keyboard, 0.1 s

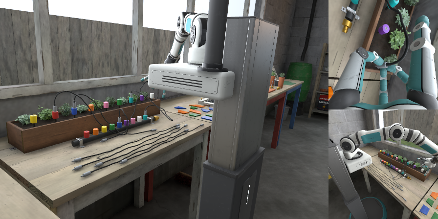R -68 275 1579, -54 82 -21, -41 -4 91, 10, tips 0 -13 132, 100 -33 140, 8 11 132, -7 11 133, -91 -29 145. Base. Camera 455, 1 25 97, 100 -5 0

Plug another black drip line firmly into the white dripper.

> a2 s1 k1 e2 j2 x10
